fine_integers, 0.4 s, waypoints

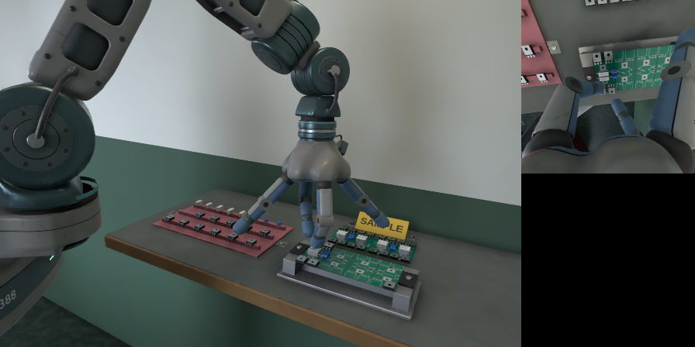R 582 135 83, 1 -7 -100, 9 -99 7, 26, tips 0 -22 157, 124 0 138, 0 23 157, -124 0 138. Base. Camera 455 -417 341, 6 96 -27, 100 -6 3
58219,13524,8338,30702,1379,154,2596,0,-2243,15716,12390,0,13826,0,2253,15735,-12384,0,13831,0,0,0

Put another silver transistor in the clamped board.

50704,19288,8308,28444,11789,488,2559,0,-2251,15714,12403,0,13858,0,2267,15732,-12399,0,13861,28,0,0
